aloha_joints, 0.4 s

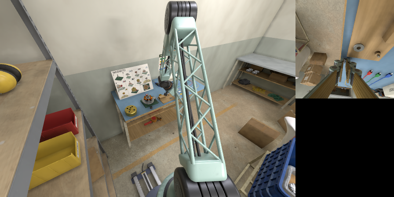R joints 27 50 110 -94 36 150, 681 -551 27, 1 -66 -75, 100 1 0, 8. Torso joints 165. Base. Camera 54 169 745, 67 -37 -64, -49 -87 0
[0.470, 0.881, 1.924, -1.637, 0.623, 2.618, 0.04, 0.165, 0.000, 0.000, 0.000]

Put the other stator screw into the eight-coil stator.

[0.474, 0.825, 1.906, -1.436, 0.559, 2.387, 0.03, 0.165, 0.000, 0.000, 0.000]
